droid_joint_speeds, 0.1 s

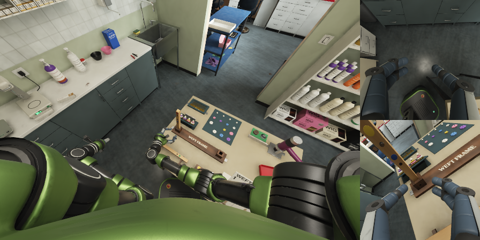R joints -63 11 65 95 68 48, 470 76 140, 63 -59 -51, -78 -53 -35, 49, tips 0 -34 146, 12 32 146, -12 32 146. L joints 63 -13 119 46 -89 72, 340 521 201, 33 37 -87, 76 -65 0, 48, tips 0 33 145, 12 -32 147, -12 -32 147. Torso joints 825. Base. Camera 100 5 955, 51 2 -86, 4 -100 0

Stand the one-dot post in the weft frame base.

[-0.02, -0.10, 0.32, 0.30, 0.19, 0.37, 0.62, 0.000, 0.000, 0.000, 0.000, 0.000, 0.000, 0.000, 0.000, 0.000, 0.00, 0.00, 0.00, 0.00, 0.00, 0.00, 0.62, 0.000, 0.000, 0.000, 0.000, 0.000, 0.000, 0.000, 0.000, 0.000, 0.000, 0.000, 0.000, 0.00]
